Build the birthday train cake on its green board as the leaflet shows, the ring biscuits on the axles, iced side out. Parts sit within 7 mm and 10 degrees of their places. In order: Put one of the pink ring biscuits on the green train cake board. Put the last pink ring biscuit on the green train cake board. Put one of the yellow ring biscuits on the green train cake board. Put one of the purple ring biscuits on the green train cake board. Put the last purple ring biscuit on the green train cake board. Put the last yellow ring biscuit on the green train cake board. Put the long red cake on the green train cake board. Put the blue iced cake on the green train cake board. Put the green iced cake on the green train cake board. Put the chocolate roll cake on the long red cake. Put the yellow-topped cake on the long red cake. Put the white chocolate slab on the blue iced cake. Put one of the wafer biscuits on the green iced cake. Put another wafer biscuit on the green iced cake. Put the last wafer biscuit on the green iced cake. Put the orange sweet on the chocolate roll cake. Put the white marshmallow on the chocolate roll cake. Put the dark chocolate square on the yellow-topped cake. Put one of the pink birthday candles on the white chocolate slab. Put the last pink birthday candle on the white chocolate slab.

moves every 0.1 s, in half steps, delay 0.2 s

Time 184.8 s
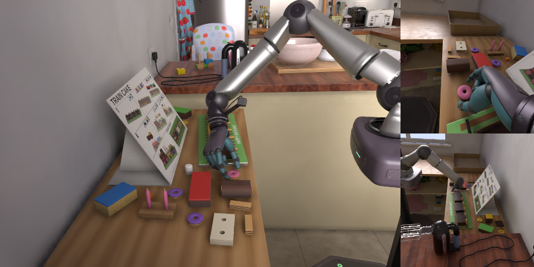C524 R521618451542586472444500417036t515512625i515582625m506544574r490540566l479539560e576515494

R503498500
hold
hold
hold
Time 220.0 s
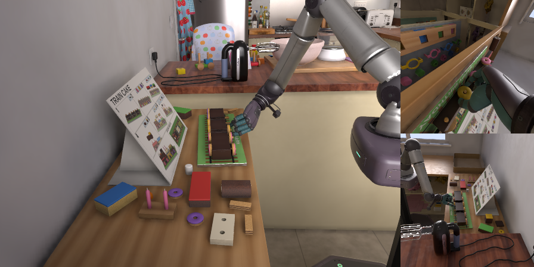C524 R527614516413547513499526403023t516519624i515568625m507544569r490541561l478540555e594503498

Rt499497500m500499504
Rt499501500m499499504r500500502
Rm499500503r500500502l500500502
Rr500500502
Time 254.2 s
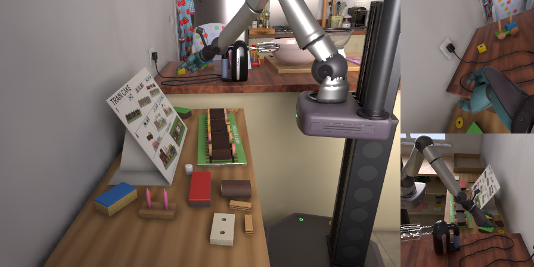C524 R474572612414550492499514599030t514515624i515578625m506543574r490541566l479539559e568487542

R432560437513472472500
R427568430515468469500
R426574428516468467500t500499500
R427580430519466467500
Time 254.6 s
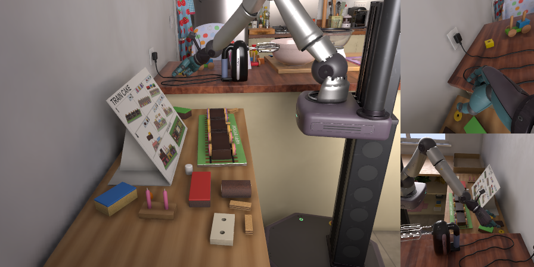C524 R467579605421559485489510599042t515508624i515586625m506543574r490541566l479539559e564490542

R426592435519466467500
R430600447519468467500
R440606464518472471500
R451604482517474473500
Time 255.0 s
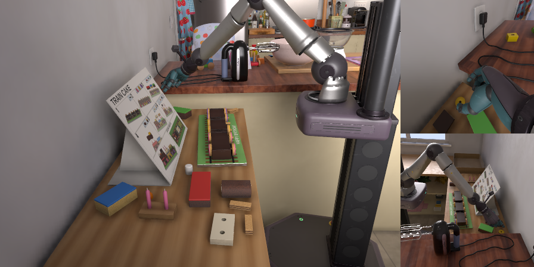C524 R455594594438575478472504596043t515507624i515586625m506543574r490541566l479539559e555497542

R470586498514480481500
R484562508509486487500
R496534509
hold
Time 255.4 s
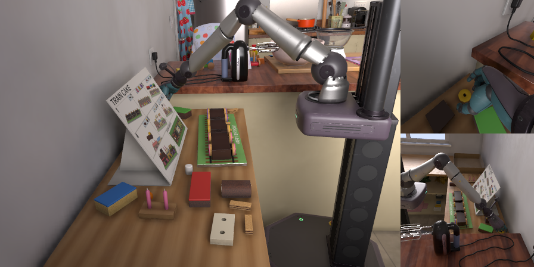C524 R447610591453585478459501591043t515507624i515586625m506543574r490541566l479539559e546510546

hold
hold
hold
hold
hold
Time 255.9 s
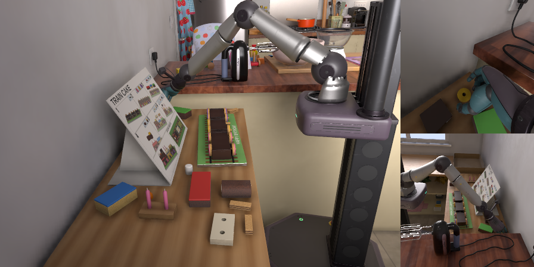C524 R447614592455586478457500590043t515507624i515586625m506543574r490541566l479539559e545513548

R501508498503500500500t500505500i500494500
R502518497
R502528497t500505500i500494500
R501530498t500504500i500495500
R503524500i500495500
Rt500503500i500495500
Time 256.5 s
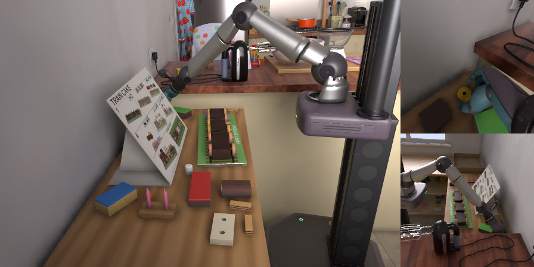C524 R447616592455587479457499590035t515511624i515580625m506543574r490541566l479539559e543515546

Rt500504500i500496500
Rt500504500i500496500
Rt499504500i500496500
Rt499505500i500496500
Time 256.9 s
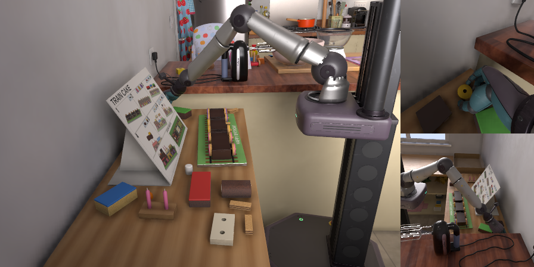C524 R447619592455587479457499590029t516515624i515574625m506543574r490541566l479539559e541517546

Ri500496500
Rt499501500i500501500
Rt499504499i500496499m500500499r500500499l500500499
R500500500m500500497r500500497l500500498
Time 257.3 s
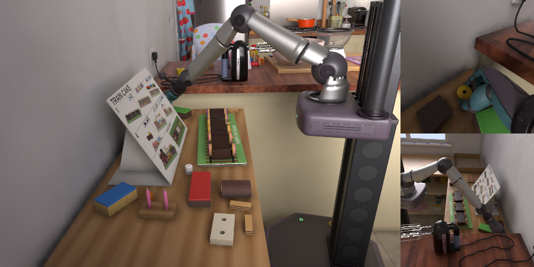C524 R447619592455587479457500590025t516517625i515571625m506543574r490541566l479539559e541517546

Rt499505499l500500497
Rm500500497r500500497
R504486498496504499500m500500497r500501498l501501498
R506464495490512500500r500501498
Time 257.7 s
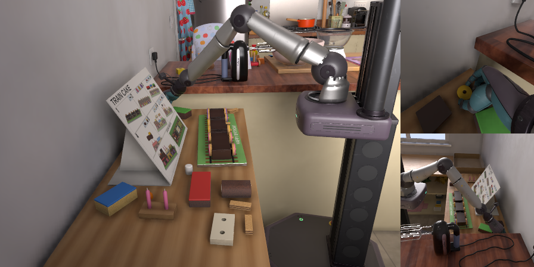C524 R447619592455587479457500590024t516518624i515570625m506543572r490541563l478539557e541517546

R514444491481522499500t500504500
R522436484476532500500e533450499
R534440477470536498500e537448497
R541448473468538497500e538448495
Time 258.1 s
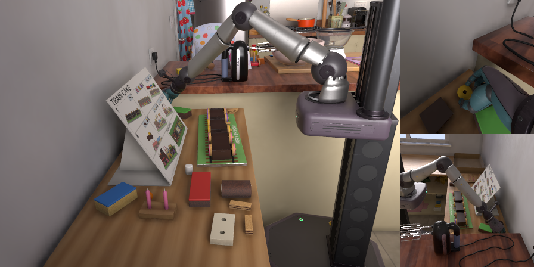C524 R447615591454586477462504592023t515519624i515570625m506543569r490541561l479540555e544513546

R547454472466538496500e540450496
R551460470466536496500e540454496
R557466469465536494500
R561472467464536496500
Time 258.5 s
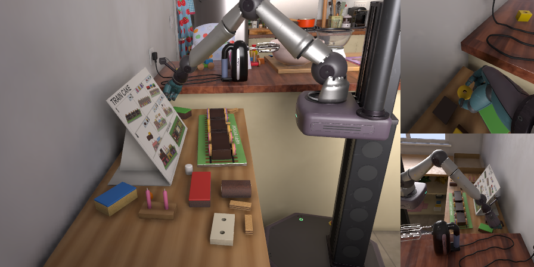C524 R453606587449582473482521596022t515519624i515570625m506543569r490541561l479540555e550504545

R562474468464536496500
R562478468464534496500
R562480468464534496500
R563482467462534495500
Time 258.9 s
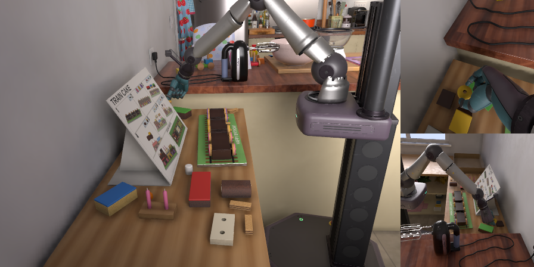C524 R462601581445577468503540591022t515519624i515570625m506543569r490541561l479540555e557497544

R565484468463534493500
R566486466463534493500
R566488466462534495500
R563488467464534496500
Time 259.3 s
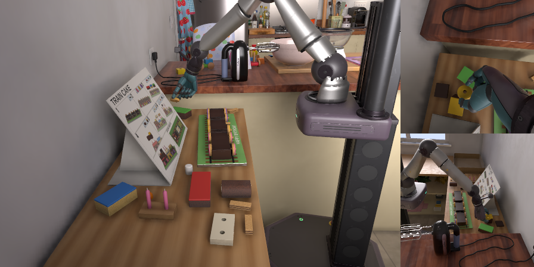C524 R472598576439571464521558578022t515519624i515570625m506543569r490541561l479540555e564491544

R563490467464534496500
R563490467464534496500e546478511
R563490467464534496500e548480512
R563490467462534498500e547482509
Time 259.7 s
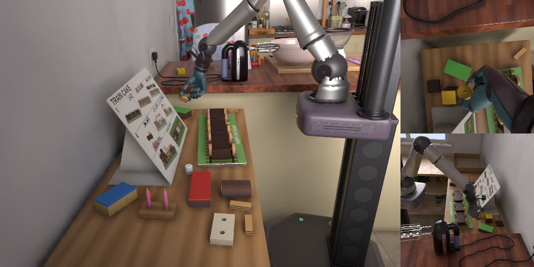C524 R482596570434565462537572559022t515520624i515570625m506543569r490541561l479540555e571487544

R563492467462534498500
R562494466462534498500t501503500i500496500m500501499
R563496467462534495500
R562496466462534495500
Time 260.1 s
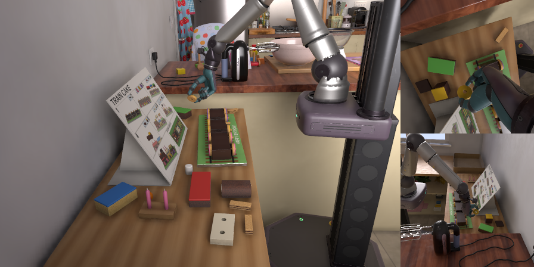C524 R492594564427558463547581534022t515520624i515570625m506543569r490541561l479540555e579483546

R563498467464534496500t501505499i501495499
R562498466462534498500
R562500466462534498500
R562500466462534498500
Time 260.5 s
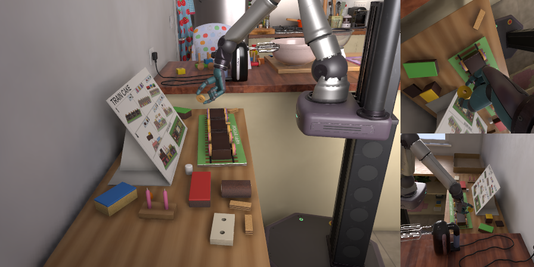C524 R502593559421552467553585506022t516520624i515569625m506544568r490541561l479540555e586481545

R563502464464534496500
R563504464464534496500
R560508464464534496500
R557510465462534498500e532498511
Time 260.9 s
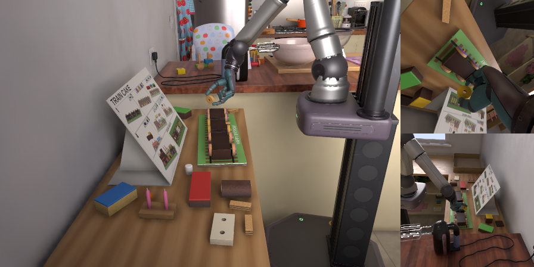C524 R512593553416546473552582477021t516520624i515569625m506544568r490541561l479540555e593479545

R554514465462534498500
R553518467464536499500
R552524469465536497500t499504500
R548528471466536496500
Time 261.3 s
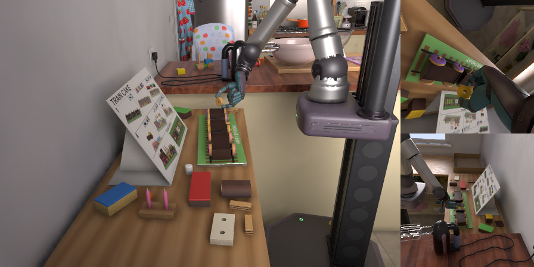C524 R521595548412543481546573450021t517520624i515569625m506544568r490541561l479540555e598478545

R545532471465536494500
R540534472465536494500
R535536471465536494500
R528538471466536496500
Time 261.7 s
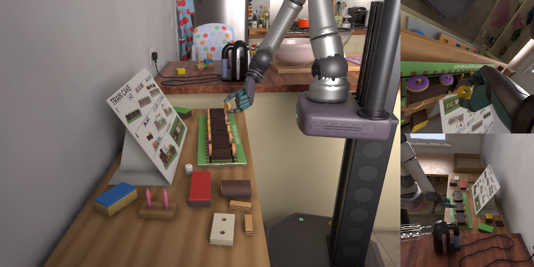C524 R528598543410542490536562431021t516520625i515569625m506544568r490541561l479540555e601479550

R520540472466538496500
R511542474467538494500
R503542475469536492500
R495538479473532493500e498562578
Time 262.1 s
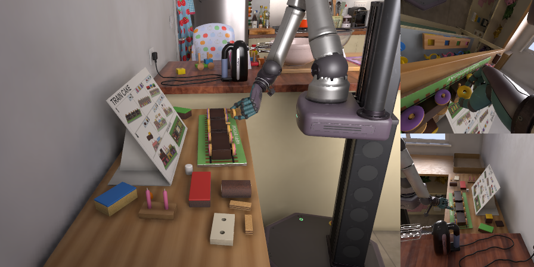C524 R534606538410543502519544412021t516520625i515569625m506544568r490541561l479540555e602485560

R494530484479524495500e498552560
hold
R499508494496506499500
hold
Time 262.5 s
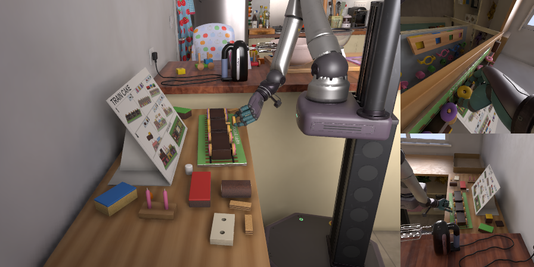C524 R533612536413547511504529404021t516520625i515569625m506544568r490541561l479540555e601495573

hold
hold
hold
hold
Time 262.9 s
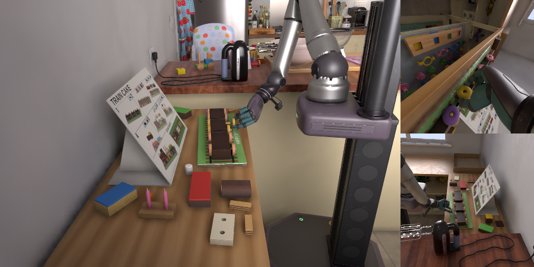C524 R533613535413548513500526403021t516520625i515569625m506544568r490541561l479540555e601496575

R498498499500502500500
R495498497499504502500
R491498496
R488498496
R485498497
R485500497
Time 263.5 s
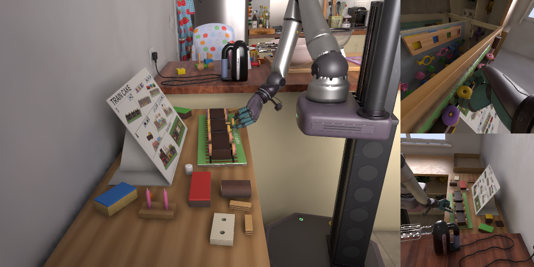C524 R532613534413548514498526403021t516520625i515569625m506544568r490541561l479540555e601497575

R484500498
R486500499
R486500499
R487498498502500501500
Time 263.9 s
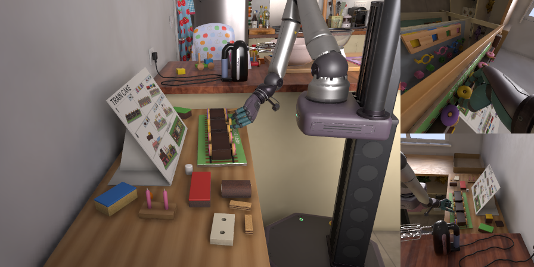C524 R529613534413548514498525403021t516520625i515569625m506544568r490541561l479540555e599497575

R490498500
hold
hold
R501500498
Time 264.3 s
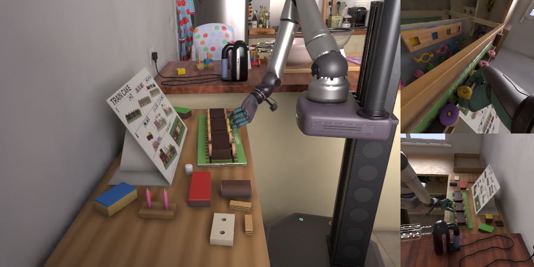C524 R527613534413547514498526403021t516520625i515569625m506544568r490541561l479540555e598498575

hold
hold
hold
hold
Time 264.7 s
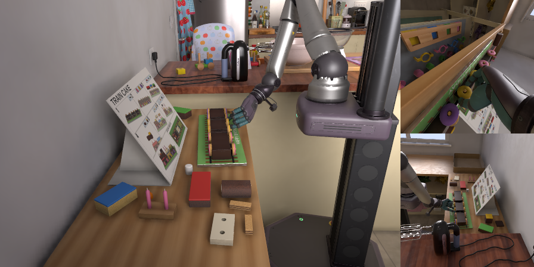C524 R527613534413547515498526403021t516520625i515569625m506544568r490541561l479540555e598498575

hold
hold
R502500501
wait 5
Rt500502500i500498500
Rt501500500i500499500
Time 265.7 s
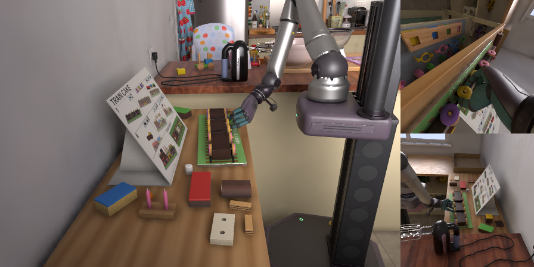C524 R527613534413547515498526403021t516520625i515569625m506544568r490541561l479540555e598498576

Rt500498500i500502500
R504498498t500496500i500504500
R520492500t499493500i500508500m500500502r500500501l500500501
R534486500t500496500m500500504r500500502l500499502
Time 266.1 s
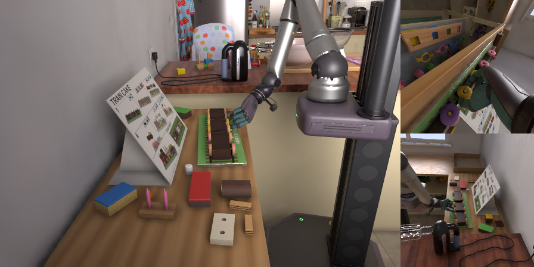C524 R527613534413547515498526403023t516519625i515570625m506544568r490541561l479540555e598498576

R533486499m500499505l500499503
Rt500501500r500500502
Rm500500502r500500502l500500502
Rm500500501
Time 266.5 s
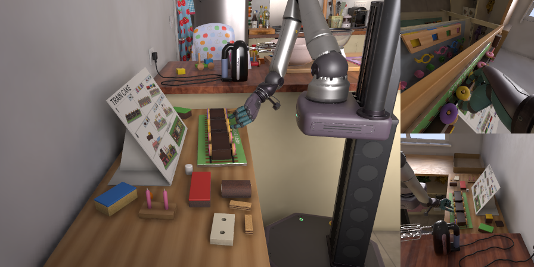C524 R531612534413547515498526403031t515514625i515578625m506544572r490541563l479540557e601496574

Rm500500501r500499501
Rm500500501r500499501
hold
Rr500500501
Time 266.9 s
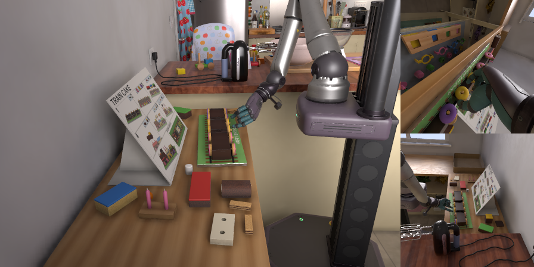C524 R532611534413547515498526403030t515515625i515578625m506543574r490541565l478539559e601495573

hold
hold
hold
hold
